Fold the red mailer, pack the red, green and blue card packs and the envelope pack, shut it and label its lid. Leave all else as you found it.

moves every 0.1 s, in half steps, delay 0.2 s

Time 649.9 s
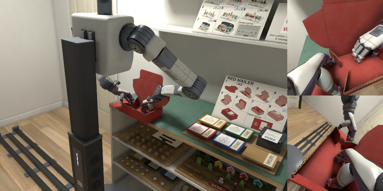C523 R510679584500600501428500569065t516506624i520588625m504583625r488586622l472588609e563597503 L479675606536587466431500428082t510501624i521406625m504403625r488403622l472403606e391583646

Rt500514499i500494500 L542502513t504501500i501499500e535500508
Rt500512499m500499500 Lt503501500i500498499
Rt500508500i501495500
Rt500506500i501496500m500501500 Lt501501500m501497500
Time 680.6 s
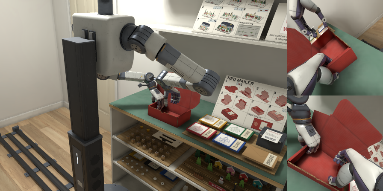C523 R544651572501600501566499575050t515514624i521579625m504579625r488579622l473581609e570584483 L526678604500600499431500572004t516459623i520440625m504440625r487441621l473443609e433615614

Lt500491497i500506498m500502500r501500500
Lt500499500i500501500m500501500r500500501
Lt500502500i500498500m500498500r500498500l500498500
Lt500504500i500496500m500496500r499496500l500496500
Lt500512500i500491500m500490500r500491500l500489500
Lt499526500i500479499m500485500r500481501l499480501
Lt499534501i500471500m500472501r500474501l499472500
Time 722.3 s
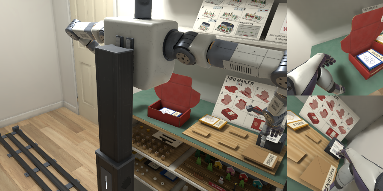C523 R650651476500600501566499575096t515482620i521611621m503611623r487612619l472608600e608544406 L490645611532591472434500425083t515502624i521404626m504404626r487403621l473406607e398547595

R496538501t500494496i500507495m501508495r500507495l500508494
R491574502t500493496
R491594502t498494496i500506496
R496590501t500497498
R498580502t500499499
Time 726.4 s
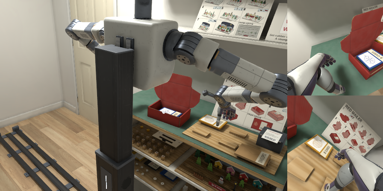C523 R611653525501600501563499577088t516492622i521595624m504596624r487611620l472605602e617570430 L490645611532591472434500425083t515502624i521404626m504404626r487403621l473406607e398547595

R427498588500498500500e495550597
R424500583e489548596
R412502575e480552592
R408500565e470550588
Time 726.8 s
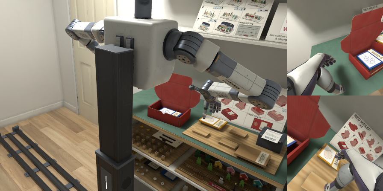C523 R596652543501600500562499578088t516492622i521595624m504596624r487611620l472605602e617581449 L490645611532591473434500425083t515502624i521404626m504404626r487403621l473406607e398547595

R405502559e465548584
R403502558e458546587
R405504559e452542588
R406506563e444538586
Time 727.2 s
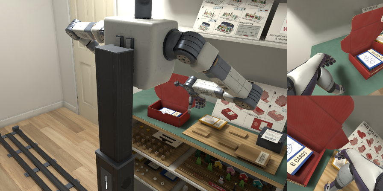C523 R577653557501600500562499578088t516492622i521595624m504596624r487611620l472605602e612592467 L490645611532591472434500425083t515502624i521404626m504404626r487403621l473406607e398547595

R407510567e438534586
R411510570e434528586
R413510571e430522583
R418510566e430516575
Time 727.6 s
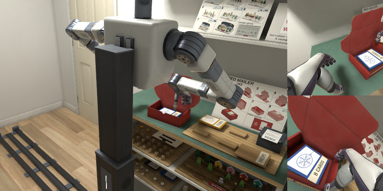C523 R558654570501600500562499578088t516492622i521595624m504596624r487611620l472605602e600600486 L490645611532591472434500425083t515502624i521404626m504404626r487403621l473406607e398547595

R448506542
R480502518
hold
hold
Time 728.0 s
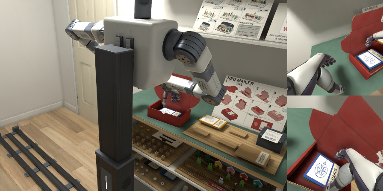C523 R544656581501600500562499578088t516492622i521595624m504596624r487611620l472605602e587603500 L490645611532591472434500425083t515502624i521404626m504404626r487403621l473406607e398547595

hold
R533494471500496500500t499490497i500516497m500516498r500501499l500504497
R568488443500494500500
R588484427502494500500t499492498e582474416
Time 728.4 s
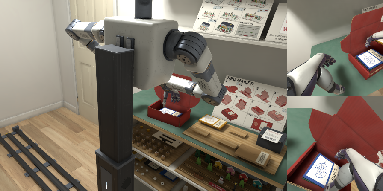C523 R545656580501600500562499578089t516492622i521595624m504597624r487611620l472605602e587603500 L490645611532591473434500425083t515502624i521404626m504404626r487403621l473406607e398547595

R588484427502492500500l500502498e578466415
R589488430e571462411
R590492436498496500500e561460409
R591494440l499502499e553458411
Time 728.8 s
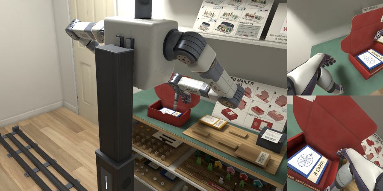C523 R562653566501600502558498582096t515483620i521611621m504612622r487612619l473605602e601599485 L490645611532591472434500425083t515502624i521404626m504404626r487403621l473406607e398547595

R595496443e546456412
R597498444l499503498e540452413
R597498442l499504497e532450413
R591498434e524450409
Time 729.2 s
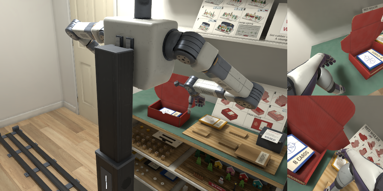C523 R581652554501600501557499582096t515483620i521611621m504612622r487612619l472606601e613590467 L490645611532591472434500425083t515502624i521404626m504404626r487403621l473406607e398547595

R582500426500502502500e516450409
R574500418500504502500l499504497e510448408
R571500411500504500500e504444409
R567500410500504500500
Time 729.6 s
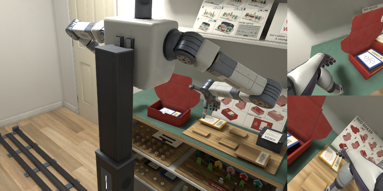C523 R598651542501600501557499582096t515483620i521611621m504612622r487612619l472607600e618580449 L490645611532591472434500425083t515502624i521404626m504404626r487403621l473406607e398547595

R568500409500504500500
R567500412500504500500
R569500411500504500500
R569500411500506500500
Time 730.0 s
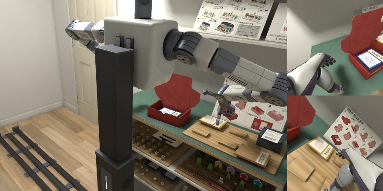C523 R612651524500600501560499580096t515483620i521611621m504612622r487612619l472608599e618569430 L490645611532591472434500425083t515502624i521404626m504404626r487403621l473406607e398547595

R569500411
R567500410500504500500
R569500411500504500500
R569500411500504500500
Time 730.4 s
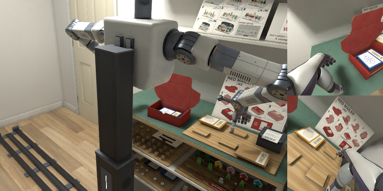C523 R628651504500600501562499578096t515483620i521611621m504612622r487612619l472609599e614558417 L490645611532591472434500425083t515502624i521404626m504404626r487403621l473406607e398547595

R569500411500504500500
R570500409500506500500
R564500416
R541498446
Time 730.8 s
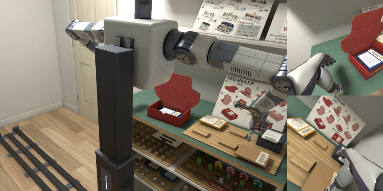C523 R642651486500600501564499577096t515483620i521611621m504612622r487612619l472609599e610548409 L490645611532591472434500425083t515502624i521404626m504404626r487403621l473406607e398547595

R517498479
R502500498
hold
hold
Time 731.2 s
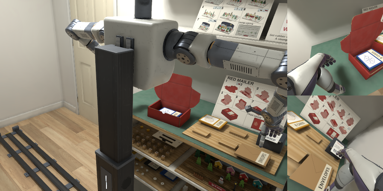C523 R649651476500600501565499576096t515483620i521611621m504612622r487612619l472609599e608544406 L490645611532591473434500425083t515502624i521404626m504404626r487403621l473406607e398547595

hold
hold
hold
R474530508t500494497i500508496m500507496r500508495l500506495
R449560515t501492496
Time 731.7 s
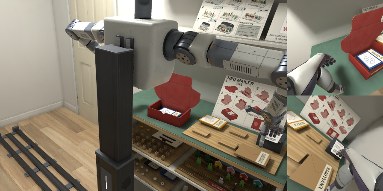C523 R649651476501600501565499576096t515483620i521611621m504612622r487612619l472609599e608544406 L490645611532591472434500425083t515502624i521404626m504404626r487403621l473406607e398547595

R451586516500498500500t500494496i500506496l500506495
R471592510t499497498
R487576503t499499499
R496550501l499503497
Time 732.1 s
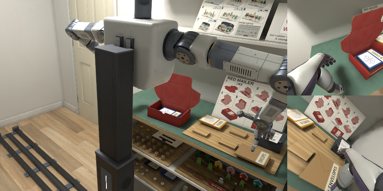C523 R642661478501600501565499576096t516476617i521618617m504619618r487619614l473612597e610550409 L490645611532591472434500425083t515502624i521404626m504404626r487403621l473406607e398547595

R500532500e505520513
R498526500
R500516500
hold
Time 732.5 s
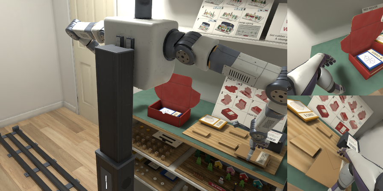C523 R640674479500600501565499576096t515475616i521618616m504619618r487620614l473614595e611559413 L490645611532591472434500425083t515502624i521404626m504404626r487403621l473406607e398547595

hold
hold
Rt503499501i501495503m500492504r500496504l498493505
Rt504508506i501488505m500488504l499492506
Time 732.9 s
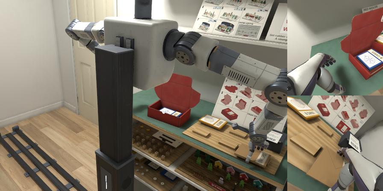C523 R640676479501600501565499576096t515475616i521618616m504619618r487620614l473613595e612561414 L490645611532591472434500425083t515502624i521404626m504404626r487403621l473406607e398547595

Rt505514507i500488505m500488503r500495504l500493505
Rt500514505i500487504m500488502r500494503
Rt499513503i499489503m500489502
Rt496510502i500487503m500489502
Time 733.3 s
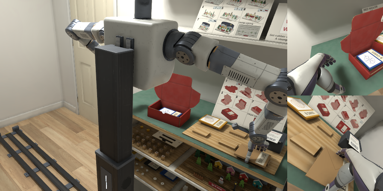C523 R640676479501600501565499576096t519482621i522608621m504608622r487615618l472604602e612561414 L490645611532591472434500425083t515502624i521404626m504404626r487403621l473406607e398547595

Rt497510502i500487503m500488502r500499501
Rt496513502i500487502m500487500
Rt496515503m500487501
Rt497517503
Rt497518504
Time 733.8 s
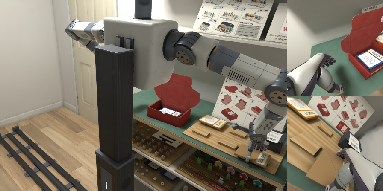C523 R640676479501600501565499576096t517485621i522605622m504605623r487612620l472604602e612561414 L490645611532591472434500425083t515502624i521404626m504404626r487403621l473406607e398547595

hold
hold
R500490500
R500480500
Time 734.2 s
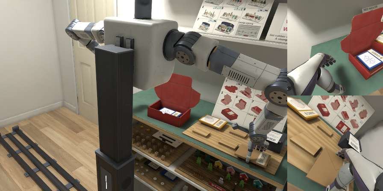C523 R640676479501600501565499576096t515484621i522604622m504605623r487611620l472604602e611561414 L490645611532591472434500425083t515502624i521404626m504404626r487403621l473406607e398547595

R502468500
R500460502
R500456502
R496460501
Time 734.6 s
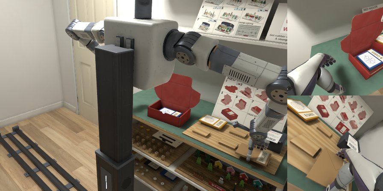C523 R640672479501600501565499576096t515484621i522604622m504605623r487611620l472604602e611558413 L490645611532591472434500425083t515502624i521404626m504404626r487403621l473406607e398547595

R498474502
hold
hold
hold
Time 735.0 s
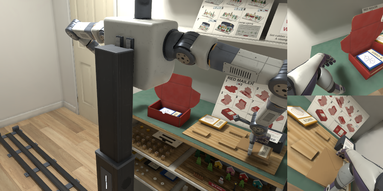C523 R640665479501600501565499576096t515484621i522604622m504605623r487611620l472604602e611553410 L490645611532591472434500425083t515502624i521404626m504404626r487403621l473406607e398547595

R500500500
R498494502
R491462514
R478434532
R463436555500498500500
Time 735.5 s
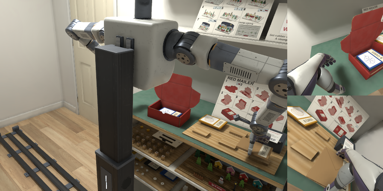C523 R640664479501600501565499576096t515485622i522605622m504606623r487611620l472604602e611552410 L490645611532591472434500425083t515502624i521404626m504404626r487403621l473406607e398547595

R451460573500496500500
R446482584500496500500
R444494586500496500500
R444500586500496500500
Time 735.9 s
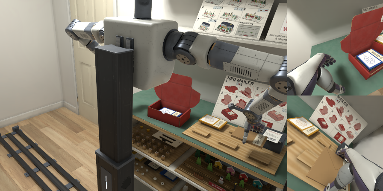C523 R633653489501600501564499577096t515485622i522606621m504606623r487611620l472604602e610550409 L490645611532591473434500425083t515502624i521404626m504404626r487403621l473406607e398547595

R444500586500496500500e525546555
R442498587500496500500e525546561
R442498587500496500500e522548566
R442500585500496500500e518550567
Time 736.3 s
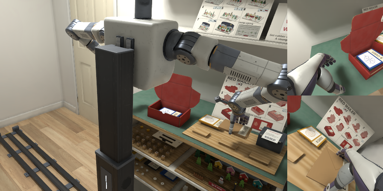C523 R621653507501600501562499578096t515485622i522606621m504606623r487611620l472604602e615559418 L490645611532591473434500425083t515502624i521404626m504404626r487403621l473406607e398547595

R442500587500496500500
R442500585500496500500
R442498585500496500500
R440498583500496500500
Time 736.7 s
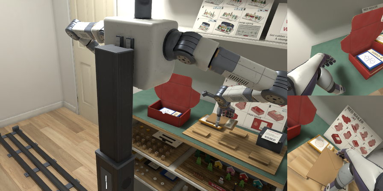C523 R609653524501600501560499580096t515485622i522606621m504606623r487611620l472604602e618569432 L490645611532591472434500425083t515502624i521404626m504404626r487403621l473406607e398547595

R439498581500496500500e499540588
R432500577e493540589
R425500569e485542587
R417502561e477546583
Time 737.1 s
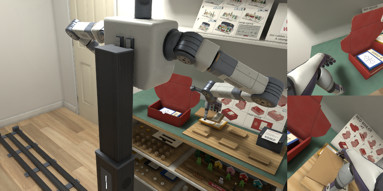C523 R597652541500600500558499582096t515485622i522606621m504606623r487611620l472604602e619579449 L490645611532591473434500425083t515502624i521404626m504404626r487403621l473406607e398547595

R412500554e472544580
R411500552e466542578
R410502554e457542581
R414506557e451540581
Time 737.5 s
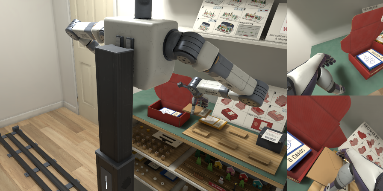C523 R581653554501600500557499582096t515485622i522606621m504606623r487611620l472604602e614588467 L490645611532591472434500425083t515502624i521404626m504404626r487403621l473406607e398547595

R415506559500502500500e447536582
R419506562500504500500e440532583
R420508564502506500500e435528580
R420510564502506500500e429524578
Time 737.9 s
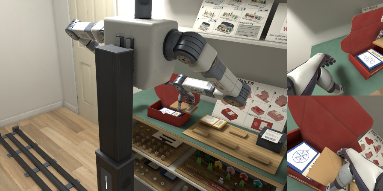C523 R563654566500600500558499582096t515485622i522606621m504606623r487611620l472604602e604596483 L490645611532591472434500425083t515502624i521404626m504404626r487403621l473406607e398547595

R427510560500506500500e429518570
R452504539e453510545
hold
R500500500
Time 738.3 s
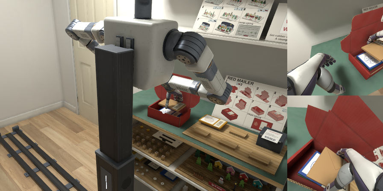C523 R547656578500600500561499579096t515485622i522606621m504606623r487611620l472604602e590601499 L490645611532591473434500425083t515502624i521404626m504404626r487403621l473406607e398547595

hold
hold
R505522507
R508546512
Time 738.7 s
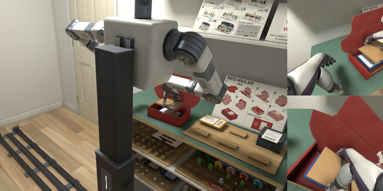C523 R544656580500600501562499579096t515485622i522606621m504606623r487611620l472604602e588601501 L490645611532591472434500425083t515502624i521404626m504404626r487403621l473406607e398547595

R505560507
R500558498
R499550496e486512497
R498540498e490508500
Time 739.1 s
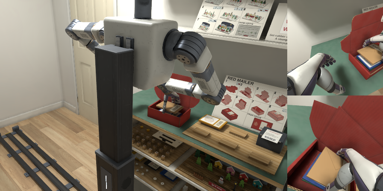C523 R545663582500600500562500579096t515485622i522606621m504606623r487611620l472604602e586603501 L490645611532591472434500425083t515502624i521404626m504404626r487403621l473406607e398547595

R500522500e494504501
hold
hold
hold
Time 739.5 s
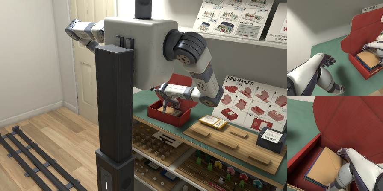C523 R545672581500600501562499579096t515485622i522606621m504606623r487611620l472604602e584605500 L490645611532591473434500425083t515502624i521404626m504404626r487403621l473406607e398547595

R500500500t501513503i500490502m500489501
Rt500504501i500497501m500496501
Rt500499500i500501500m500501500r500501499
Rt499497499i500503498m500503498r500504498l500503498
Rt499498499i500503497m500503497r500504497l500504497
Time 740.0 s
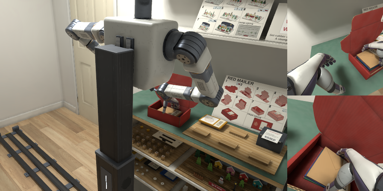C523 R545672581500600501562499579096t516485622i522606621m503607623r487611620l472604602e584605500 L490645611532591473434500425083t515502624i521404626m504404626r487403621l473406607e398547595

Rr500503498
R500494498i500501499m500501499l499504497
R500458498t500500499i499503502m501502502r500497501
R503420495t500505501i499510497m501505500r500499500l499506496
